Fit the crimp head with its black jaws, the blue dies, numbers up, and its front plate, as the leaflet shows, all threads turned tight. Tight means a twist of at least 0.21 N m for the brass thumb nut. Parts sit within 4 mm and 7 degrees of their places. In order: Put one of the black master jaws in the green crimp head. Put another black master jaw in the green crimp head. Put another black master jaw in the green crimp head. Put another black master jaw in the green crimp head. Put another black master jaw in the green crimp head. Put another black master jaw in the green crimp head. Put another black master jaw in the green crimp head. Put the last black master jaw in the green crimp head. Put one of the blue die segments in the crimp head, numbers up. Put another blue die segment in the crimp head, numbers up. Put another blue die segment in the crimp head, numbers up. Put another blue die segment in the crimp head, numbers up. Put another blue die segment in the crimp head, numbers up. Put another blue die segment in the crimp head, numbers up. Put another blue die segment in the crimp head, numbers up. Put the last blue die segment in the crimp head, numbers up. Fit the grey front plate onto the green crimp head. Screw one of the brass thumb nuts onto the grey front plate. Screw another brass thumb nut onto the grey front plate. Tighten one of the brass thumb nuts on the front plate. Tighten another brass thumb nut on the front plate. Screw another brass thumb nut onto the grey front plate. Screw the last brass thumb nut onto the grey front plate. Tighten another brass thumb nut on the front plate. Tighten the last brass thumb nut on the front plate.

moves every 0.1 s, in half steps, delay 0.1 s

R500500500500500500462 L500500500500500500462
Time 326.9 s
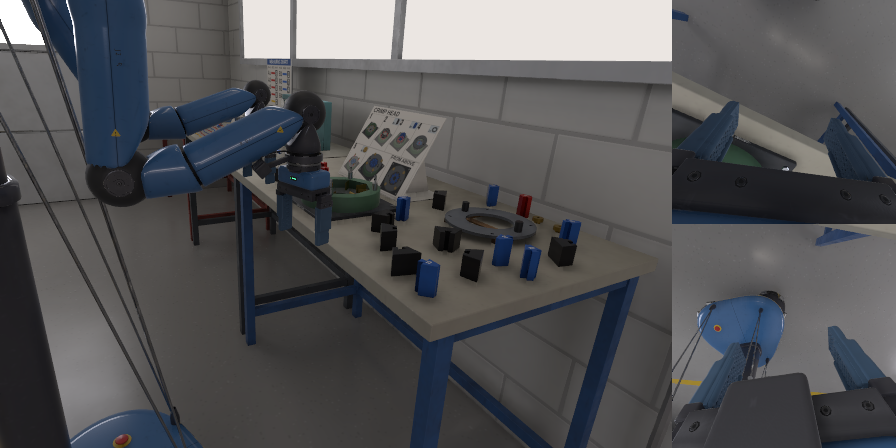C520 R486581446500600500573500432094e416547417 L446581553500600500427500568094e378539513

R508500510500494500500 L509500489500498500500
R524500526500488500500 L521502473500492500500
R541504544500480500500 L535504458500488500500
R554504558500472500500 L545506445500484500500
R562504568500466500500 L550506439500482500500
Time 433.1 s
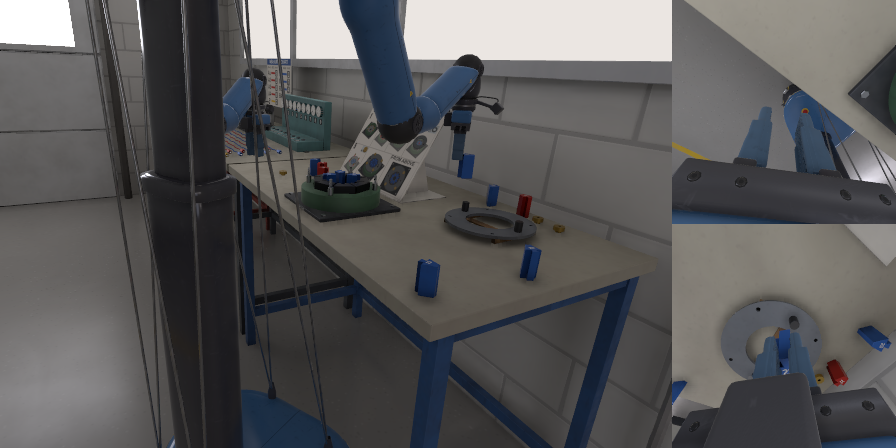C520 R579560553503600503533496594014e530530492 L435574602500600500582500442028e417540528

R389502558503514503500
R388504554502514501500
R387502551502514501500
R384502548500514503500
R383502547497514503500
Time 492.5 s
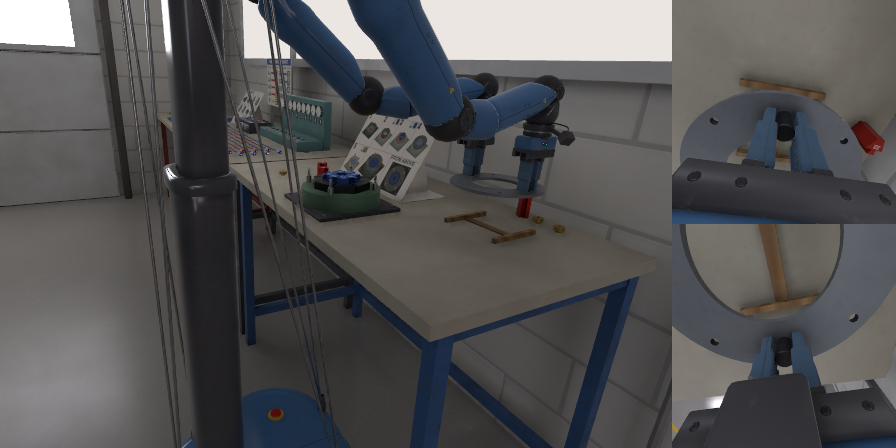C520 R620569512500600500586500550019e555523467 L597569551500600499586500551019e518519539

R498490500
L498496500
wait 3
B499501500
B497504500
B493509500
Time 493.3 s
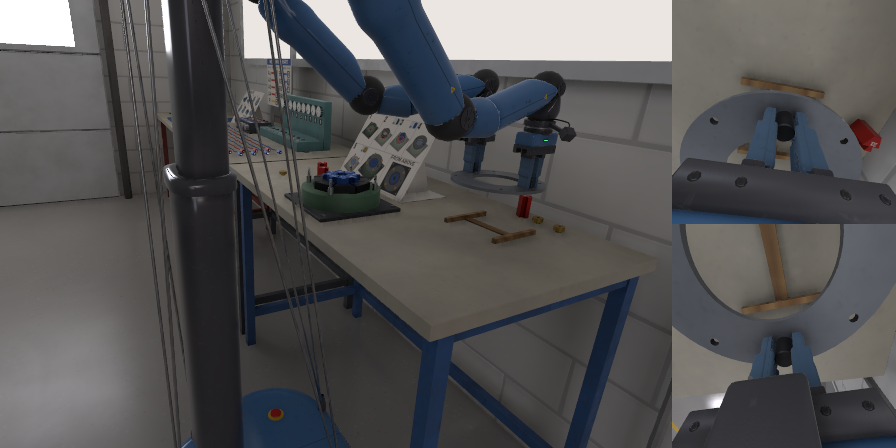C520 R620568512500600500586500550019e554523468 L597568551500600500586500551019e518519539

B488514499
B484519499
B481523499
B478527498
B475530498
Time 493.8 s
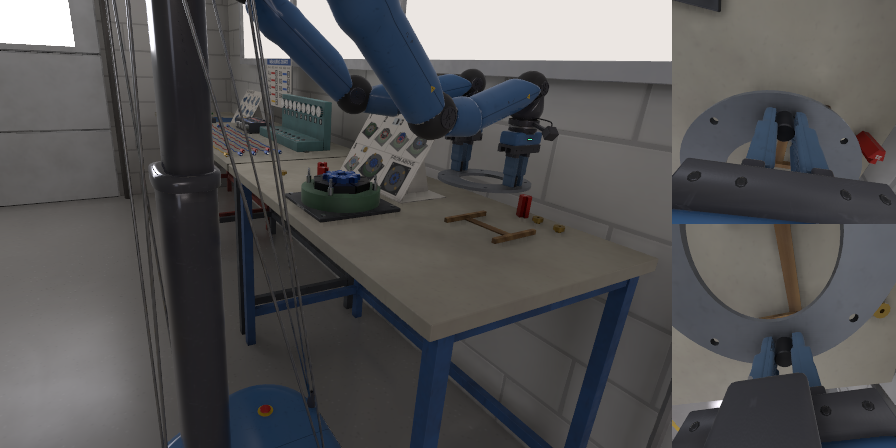C520 R608568516500600500587500550019e541523473 L585568556500600500586500550019e505519544

B472533498
B470536498
B468539498
B466541498
B465543497
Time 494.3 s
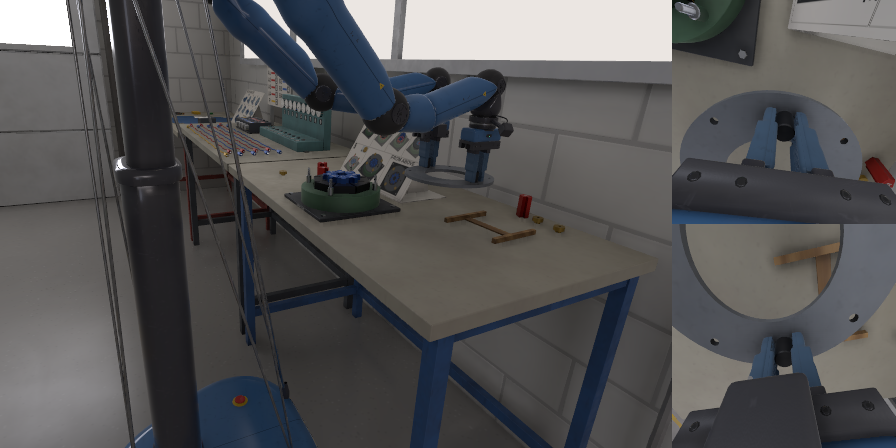C520 R582568526500600500587500549019e516523483 L559568566500600500587500549019e480519554

B464544497
B464544497
B464543498
B465542498
B465541497
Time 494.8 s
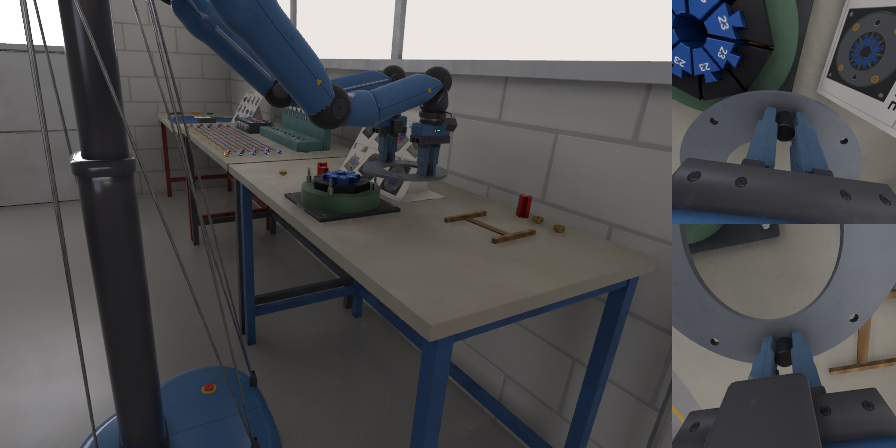C520 R556568536500600500587500549019e487523494 L533568576500600500587500549019e452519566

B467540497
B469538498
B471535498
B473532498
B476529498
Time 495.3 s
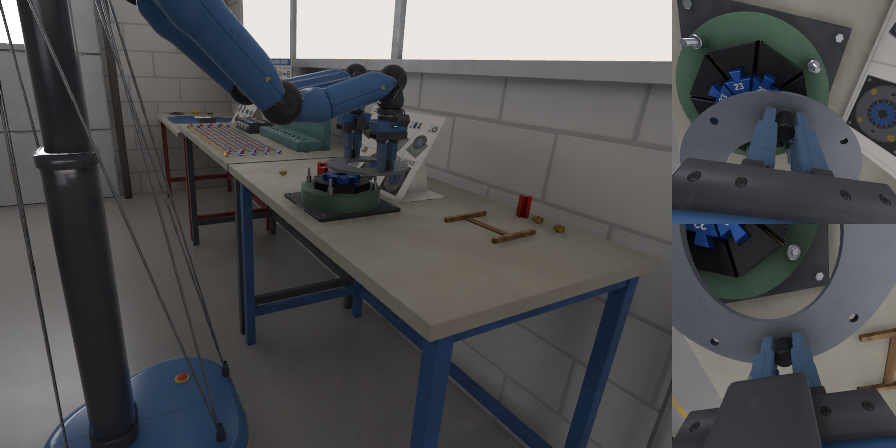C520 R531568546500600500588500548019e462523504 L509568586500600499588500548019e428519576

B480525499
B484520499
B487515499
B490511499
B494507500
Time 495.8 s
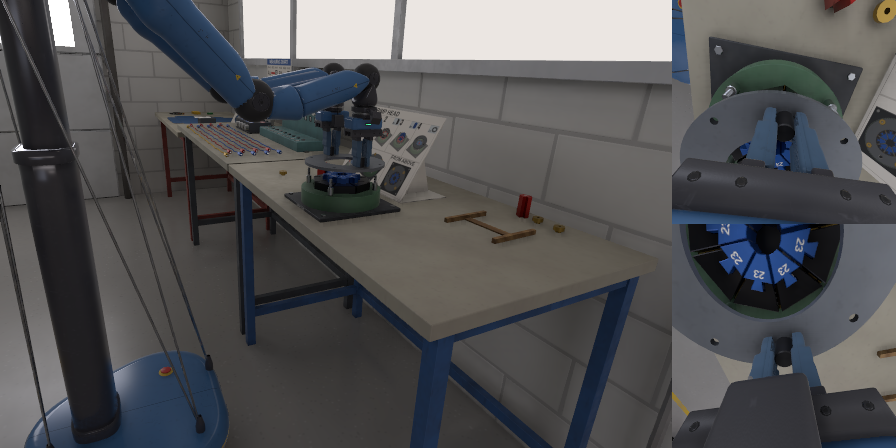C520 R517568551500600500588500547019e450523509 L495568592500600499588500547019e416519582

hold
hold
hold
hold
hold
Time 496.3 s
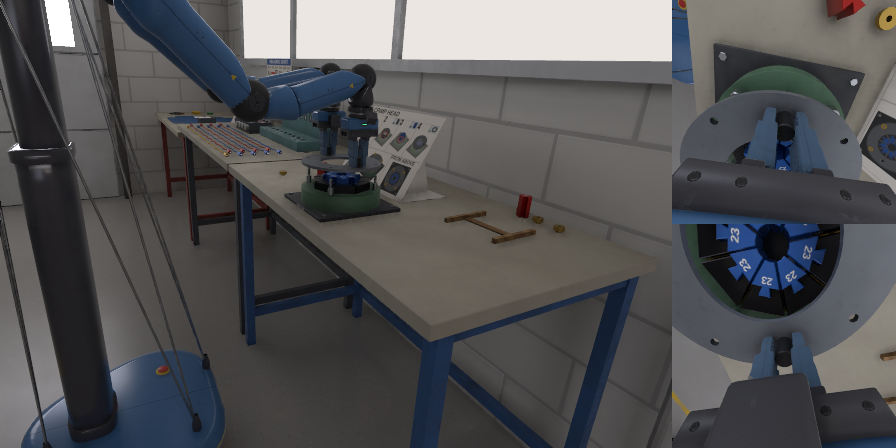C520 R516568551500600500588500547019e449523510 L495568592500600500588500547019e415519582

hold
R496500501 L498502502
R499508504 L499510504
R501512506500500500500 L501514506
R501514506 L503516507
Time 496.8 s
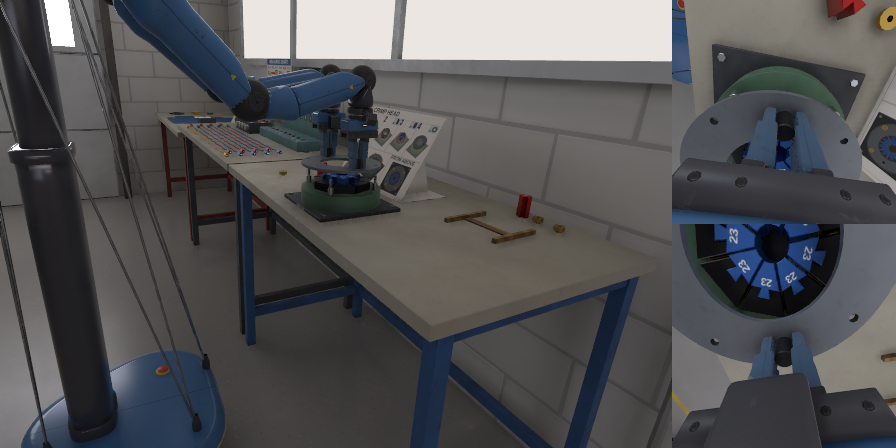C520 R516570552500600500588500547019e449523510 L494570593500600499588500547019e415519582

R499514504 L501514506
R497510504 L499510504
R498502502 L498504502
hold
hold
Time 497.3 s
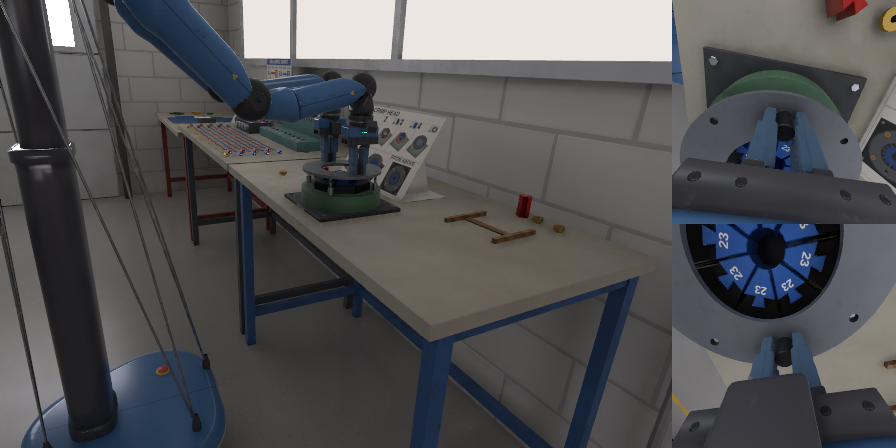C520 R517573553500600500588500547019e450522510 L495574594500600499588500547019e416518583

hold
R498496500
R498498500 L498500500502500500500
R496500499 L498502500
R496502499500502500500 L498502500
R498502500 L498504500
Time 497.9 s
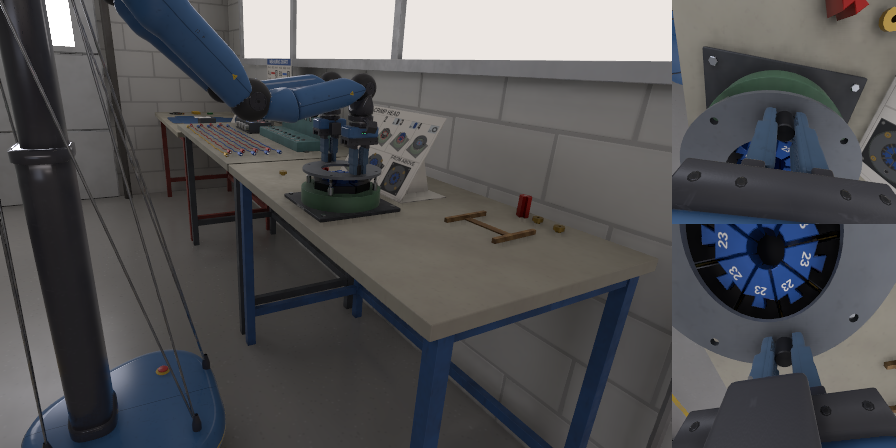C520 R517574553500600500588500547019e449523510 L495574594500600499588500547019e416519583

R498502500 L500504500
R498502500 L498504500
R498502500 L498504500
R498502500 L498504500
hold
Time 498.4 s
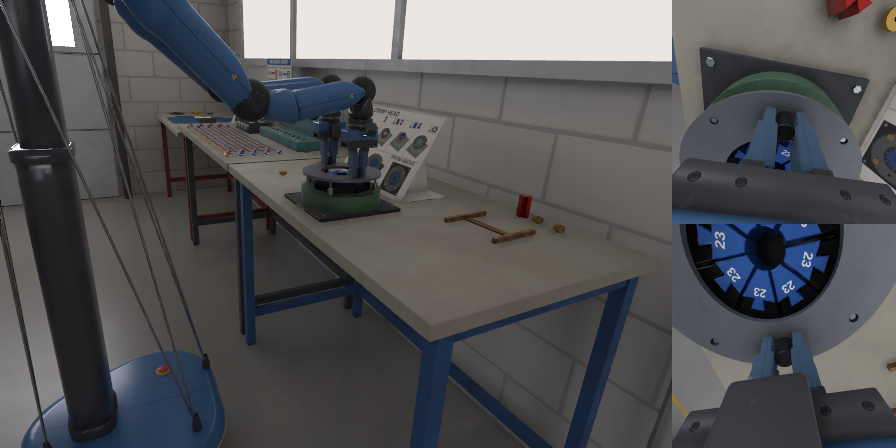C520 R517576553500600500588500547019e449523510 L495577594500600500588500547019e416519583

R498496500
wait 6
R498500500 L498500498
R498506500 L498506498
R498510500 L498510500
R498510500500500500500 L498510500
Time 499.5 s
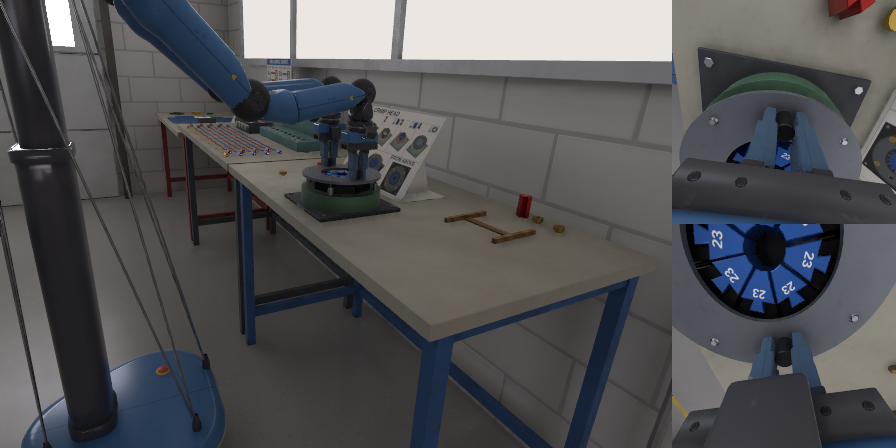C520 R517578553500600500588500547019e449523510 L495578594500600500588500547019e416519583

R498508500 L498508500
R498510500500500500515 L498508500500500500515
L498504500
hold
hold
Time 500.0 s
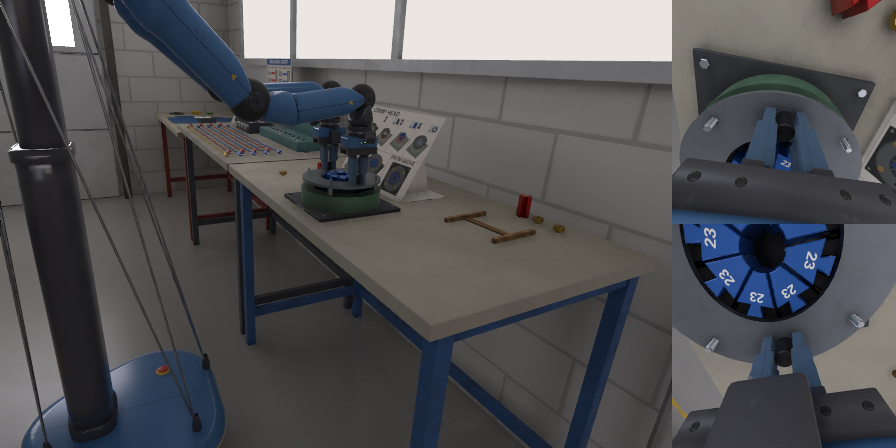C520 R516580553500600500588500547029e449523510 L495580594500600500588500547033e416518583

R500496500 L500498500
R500474500 L500486500
R496450499 L498470502500498500500
R477450492500498500500 L487462514500484500500
R454468486 L476460532500468500514
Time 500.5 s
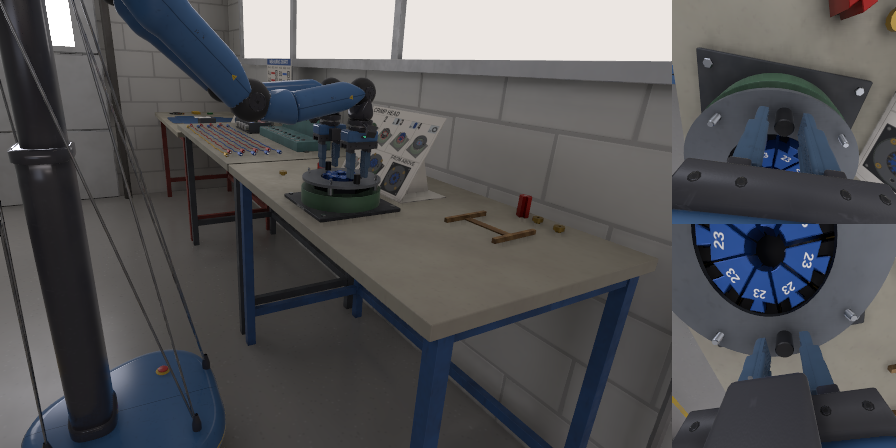C520 R516573553500600500588500547034e448524510 L495576594500600500587500549034e415519583

R426488479500496500500 L465468551500450500500
R411504475500494500500 L456480566500432500500
R422514479500494502500 L448492578500418500500
R444518484500496502500 L442502588500408500500
R469512491 L437512597500400502500
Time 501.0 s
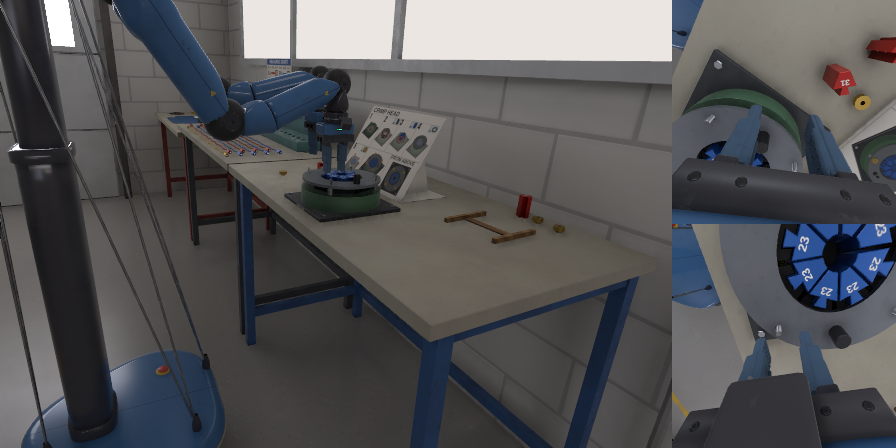C520 R497572548500600500586500551034e433536502 L483570612501600500542500591048e406526591

L433518604500394502500
L433522606500392500500
L434524604500392500500
R500500500 L436524599500396502500
L440526591500404502500
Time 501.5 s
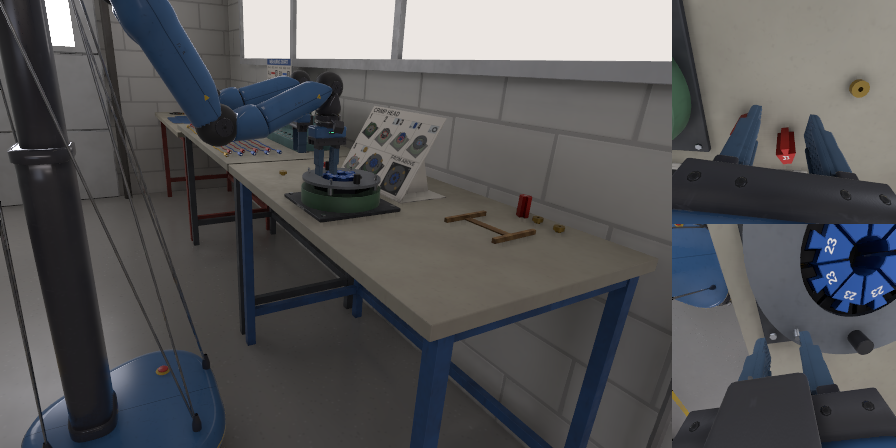C520 R494574547500600500586500551034e432536502 L464576640500600499444501583048e395530602

L446526580502414500500
L454524569502426500500
L464518555500444500500
L475514538500460500500
L486508520502478500500
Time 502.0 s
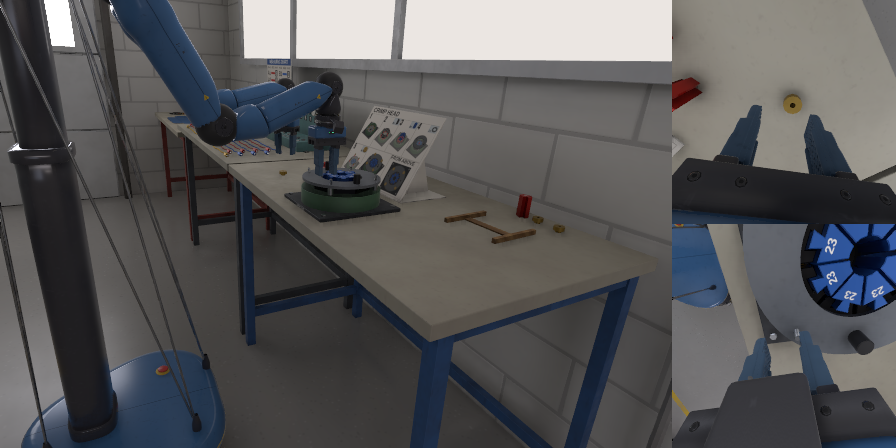C520 R494574547500600500586500551034e432536502 L451583660500600499404501527048e390530609

L497500506502494500500
hold
hold
hold
hold
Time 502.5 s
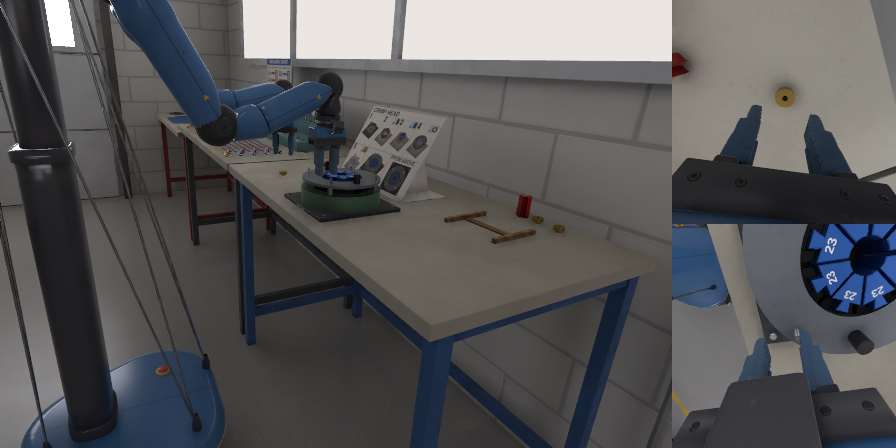C520 R494574547500600500586500551034e432536502 L451583661500600500402500522048e390530609

L500502500
hold
hold
hold
L500522500
L498546500
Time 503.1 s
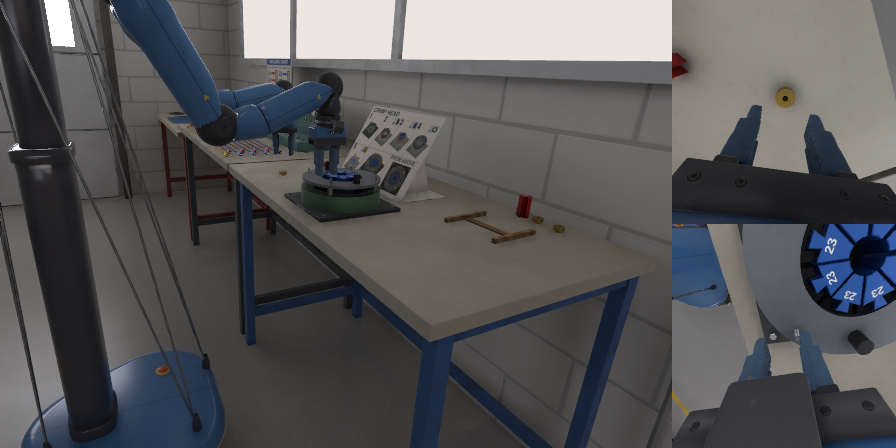C520 R494574547500600500586500551034e432536502 L451584661500600500402500522048e390530609

L498560498
L498564498
L498560498
L498550500500500500470
L498528500
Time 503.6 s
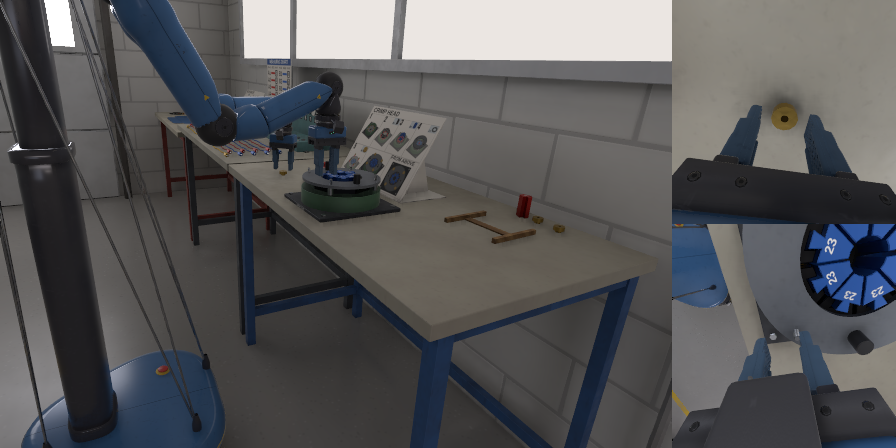C520 R494574547500600500586500551034e432536502 L450601661500600500402500522048e391529609

hold
hold
hold
hold
R499500496500500500514 L500496500
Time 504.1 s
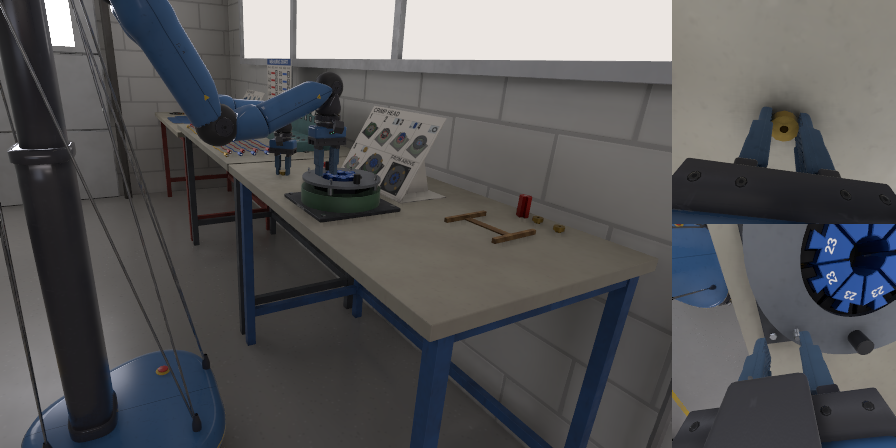C520 R494574547500600500586500551034e432536502 L450603661500600500402500522027e391529609

R500500478500502500500 L500478500
R502502454500506500500 L500454500
R503504425500510500500 L498436498
R504504403500512500500 L498430498
R505504387500516498500 L500434498
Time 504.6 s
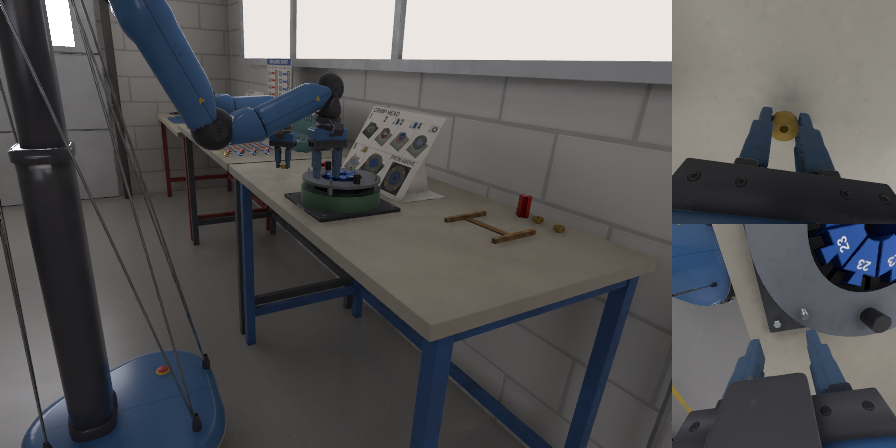C520 R495574534500600500589500546048e429540494 L450592661500600500402500522027e390530608

R505506377500518498500 L500446500
R505508373498518500500 L500470500
R505508373498518500500
R505508373498518500500
R508508371498518502500
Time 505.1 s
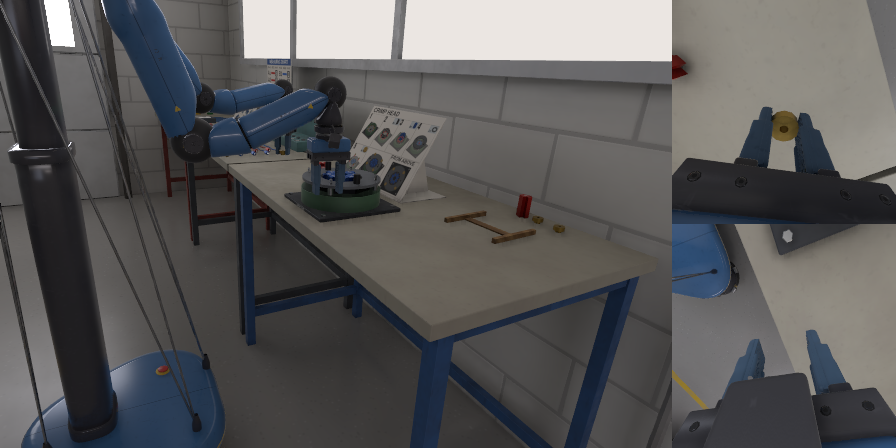C520 R497577496501600501596499529048e422543481 L450583661500600500402500522027e390530608

R508508371498518502500 L500498500
R506508371498518500500
R506508371498518500500
R508508371500518500500
R508508371498518500500
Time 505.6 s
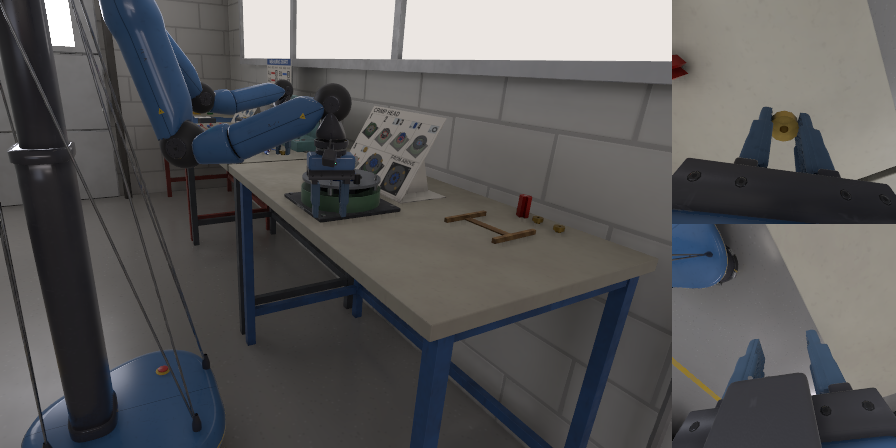C520 R499579464500600501599500513048e423543472 L450583661500600500402500522027e390530609

R508508371498518502500
R508508371498518500500
R508508369498518500500
R508508369498518500500
R508506371498518500500
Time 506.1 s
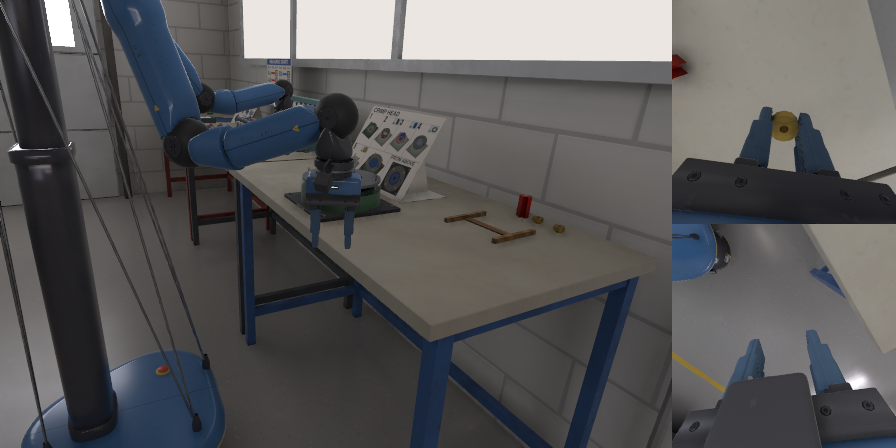C520 R501581429500600501600500496048e431539460 L450583661500600500402500522027e390530609

R508506371498518500500
R507504373498516500500
R508502382498516500500
R508502394498514500500
R506502418498512500500
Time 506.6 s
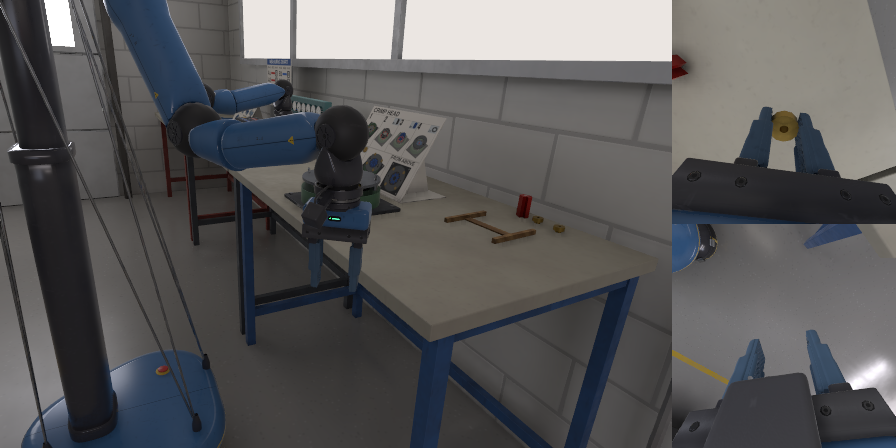C520 R502583395500600501598500480048e440528442 L450583661500600500402500522027e390530609

R503500444498508500500
R503498472
hold
hold
hold
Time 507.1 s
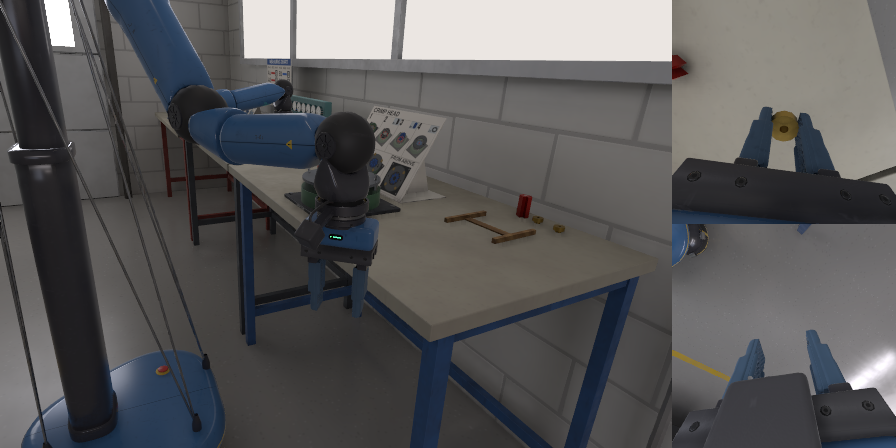C520 R503583384500600500597500475048e443524437 L450583661500600500402500522027e390530609

hold
R502502498
hold
hold
hold
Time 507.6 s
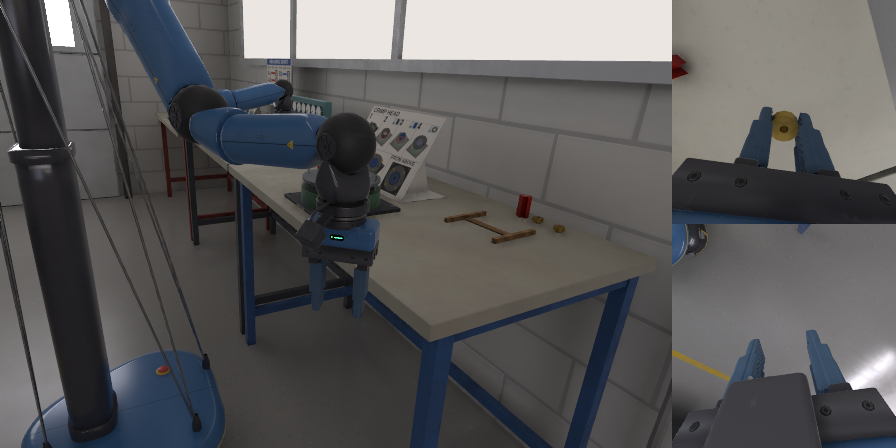C520 R503584384500600500597500475048e443524437 L450583661500600500402500522027e390530609

B500498502
B502494508
B503487517
B505480526
B507474534
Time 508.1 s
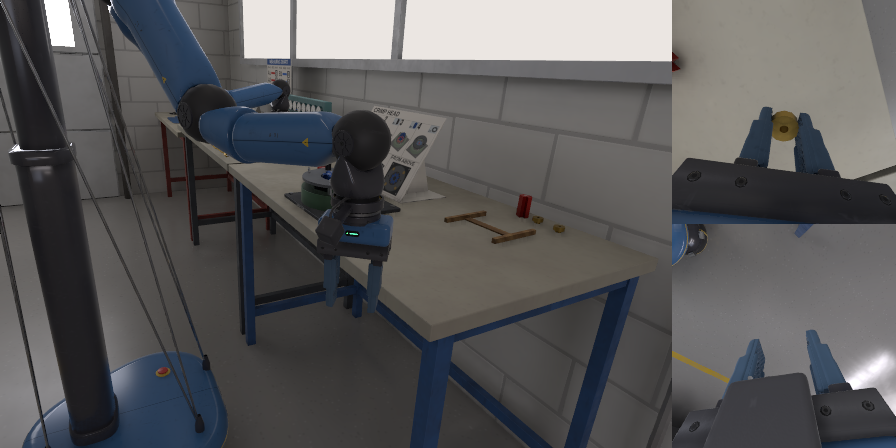C520 R513583388500600499598500480048e450524437 L446583661500600499401500517027e389530606

B509468542
B510462550
B512457557
B514453563
B516450568
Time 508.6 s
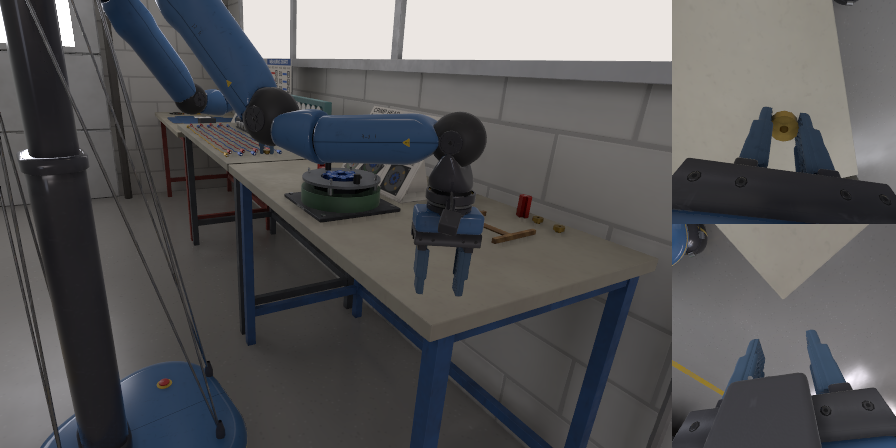C520 R556583409500600500600500503048e480524441 L429583660500600500400500494027e386530595

B517447572
B517444575
B517442578
B518441579
B519440580
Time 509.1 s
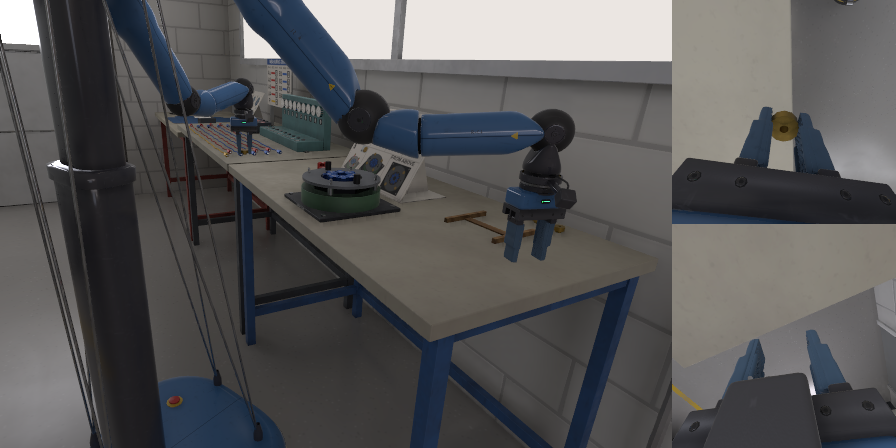C520 R600584445500600500596500529048e521524459 L410583653500600500405500468027e386530578

B519441579
B518443577
B517445575
B516447571
B514451566
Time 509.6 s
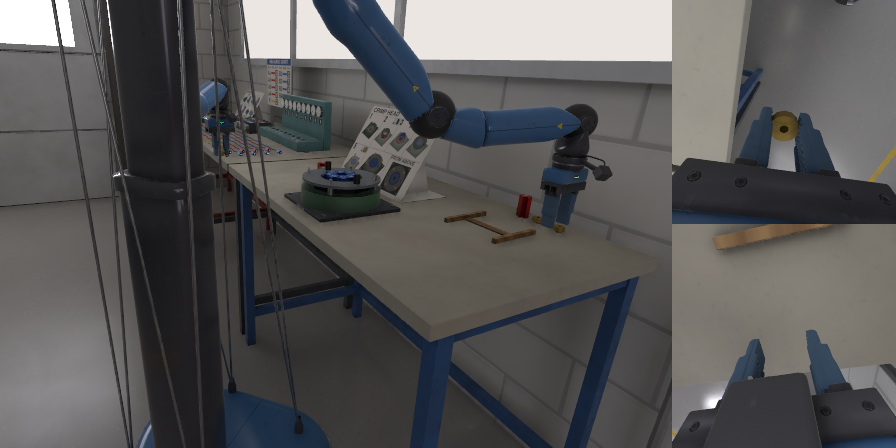C520 R634584498500600500583500556048e555524487 L392583642500600500419500442027e391530562

B513455561
B512460555
B510465547
B508470540
B506476532
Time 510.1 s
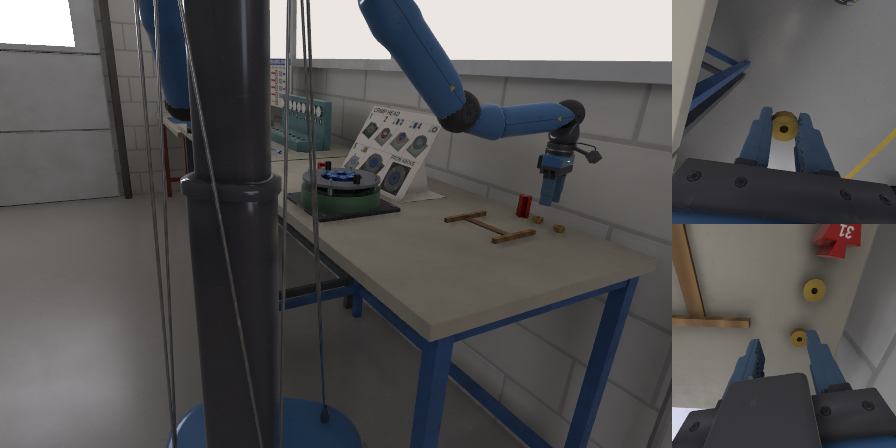C520 R648584538500600499570500571048e572524512 L382583631500600500432500426027e397530552

B504482523
B502489514
hold
hold
hold
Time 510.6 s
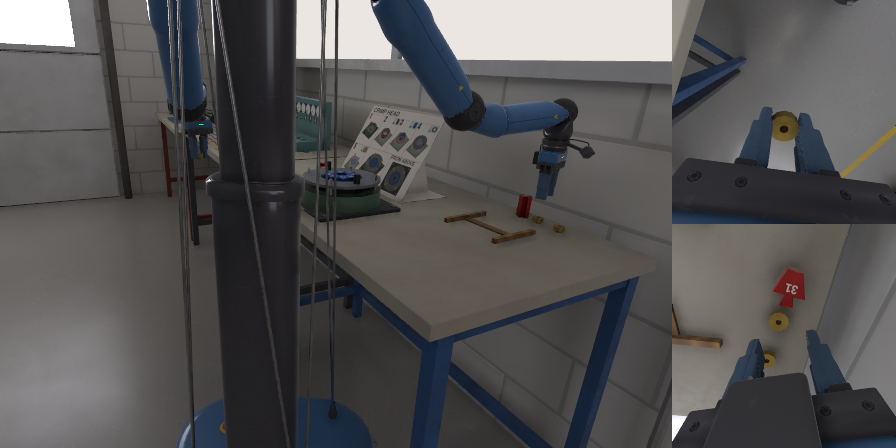C520 R650584547500600500567500575048e576524518 L380583627500600500436500423027e399530550

hold
hold
hold
hold
hold
